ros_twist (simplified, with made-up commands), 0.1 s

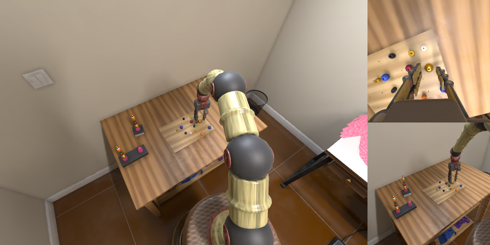R 720 -64 45, 0 0 -100, 7 -100 0, 43. Base. Camera 53 177 977, 57 -11 -81, -18 -98 0

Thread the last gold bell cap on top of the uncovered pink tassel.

twist: {linear: {x: -0.003, y: -0.006, z: -0.024}, angular: {x: 0.00, y: 0.00, z: 0.00}}
gripper: {position: 0.043}
cmd_vel: {linear: {x: 0.000, y: 0.000}, angular: {z: 0.00}}
